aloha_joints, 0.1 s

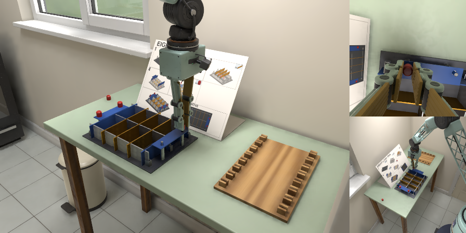R joints 24 42 102 0 36 67, 744 -310 97, 0 0 -100, -100 0 0, 18. Torso joints 150. Base. Camera 106 -791 542, 69 55 -47, 62 -78 -1
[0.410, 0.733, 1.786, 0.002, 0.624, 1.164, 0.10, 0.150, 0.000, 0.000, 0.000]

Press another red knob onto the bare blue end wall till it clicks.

[0.410, 0.740, 1.789, 0.003, 0.613, 1.163, 0.00, 0.150, 0.000, 0.000, 0.000]
